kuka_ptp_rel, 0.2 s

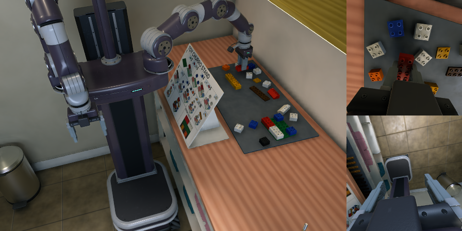R joints -11 3 25 125 0 27 11, 321 -134 224, 0 0 -100, 0 -100 0, 94. L joints 111 69 9 57 1 45 -19, -127 688 56, 0 1 -100, 100 4 0, 30. Torso joints 827. Base. Camera 1152 -14 975, -73 17 -66, 27 96 -6

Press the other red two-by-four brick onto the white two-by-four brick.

R: PTP_REL {A1 -0.12, A2 -0.04, A3 -0.01, A4 0.03, A5 -0.05, A6 0.02, A7 0.16}
L: PTP_REL {A1 -3.84, A2 -5.19, A3 2.59, A4 5.80, A5 -0.29, A6 -2.95, A7 -3.39}
L: GRIP(0.0)
